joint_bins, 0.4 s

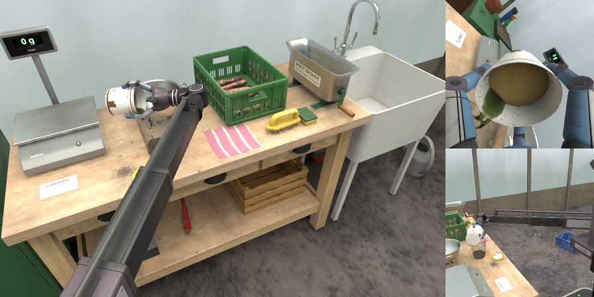R joints -54 238 277 85 -96 -31, 397 895 1116, -87 49 -9, 39 78 50, 99, tips 0 -59 147, 50 27 147, -49 26 146. Torso joints 659. Camera 315 -136 1720, 29 70 -65, 91 -41 -3

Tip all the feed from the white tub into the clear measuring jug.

129 129 128 143 127 130 151 128 128 128 128 128 128 128 128 128 130
